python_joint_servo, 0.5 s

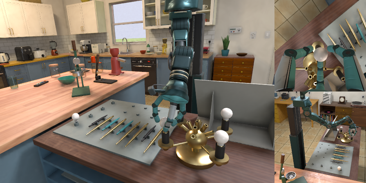R joints -18 50 68 -9 -77 169, 674 133 174, 9 -25 -96, -93 -38 1, 47, tips 0 -31 153, 28 16 153, -28 16 152. Torso joints 743. Base. Camera 1201 335 481, -82 -48 -31, -49 87 -6
arm.servo_j([-0.311, 0.874, 1.183, -0.156, -1.339, 2.943])
arm.gripper.move(0.047)
arm.move_thumb(0.000, -0.031, 0.153)
arm.move_index(0.028, 0.016, 0.153)
arm.move_middle(-0.028, 0.016, 0.152)
torso.move(0.743)
base.move(0.000, 0.000, 0.000)

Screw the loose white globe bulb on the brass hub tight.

arm.servo_j([-0.183, 0.937, 1.099, 0.462, -1.602, 2.033])
arm.gripper.move(0.053)
arm.move_thumb(0.000, -0.035, 0.153)
arm.move_index(0.030, 0.017, 0.153)
arm.move_middle(-0.030, 0.017, 0.152)
